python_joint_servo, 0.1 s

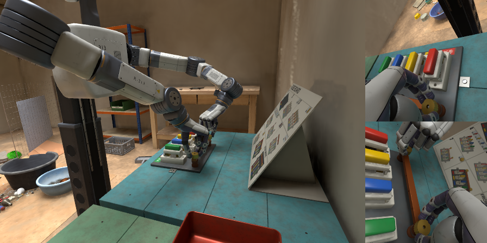R joints 89 40 -119 105 64 -26 25, 515 -87 859, -1 0 -100, 58 81 0, 20, tips 14 30 124, 24 64 125, 6 65 125, -10 42 56, -22 41 51. L joints 77 29 -99 72 121 -78 -104, 510 114 859, 1 0 -100, 76 65 0, 19, tips 17 -29 124, 24 -62 125, 6 -64 125, -10 -42 56, -22 -42 51. Torso joints 724. Base. Camera 734 -684 1138, -38 89 -25, 92 38 -5
right.servo_j([1.555, 0.702, -2.084, 1.829, 1.119, -0.454, 0.444])
right.gripper.move(0.020)
right.move_thumb(0.014, 0.030, 0.124)
right.move_index(0.024, 0.064, 0.125)
right.move_middle(0.006, 0.065, 0.125)
right.move_ring(-0.010, 0.042, 0.056)
right.move_little(-0.022, 0.041, 0.051)
left.servo_j([1.346, 0.506, -1.724, 1.261, 2.114, -1.364, -1.819])
left.gripper.move(0.019)
left.move_thumb(0.017, -0.029, 0.124)
left.move_index(0.024, -0.062, 0.125)
left.move_middle(0.006, -0.064, 0.125)
left.move_ring(-0.010, -0.042, 0.056)
left.move_little(-0.022, -0.042, 0.051)
torso.move(0.724)
base.move(0.000, 0.000, 0.000)

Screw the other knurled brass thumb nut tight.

right.servo_j([1.442, 0.724, -1.944, 1.897, 0.802, -0.672, 0.859])
right.gripper.move(0.005)
right.move_thumb(0.017, 0.050, 0.118)
right.move_index(0.022, 0.054, 0.123)
right.move_middle(0.006, 0.058, 0.123)
right.move_little(-0.021, 0.041, 0.052)
left.servo_j([1.369, 0.410, -1.760, 1.163, 2.102, -1.514, -2.047])
left.gripper.move(0.004)
left.move_thumb(0.014, -0.048, 0.118)
left.move_index(0.023, -0.054, 0.123)
left.move_middle(0.006, -0.054, 0.122)
left.move_ring(-0.011, -0.042, 0.056)
left.move_little(-0.021, -0.041, 0.051)
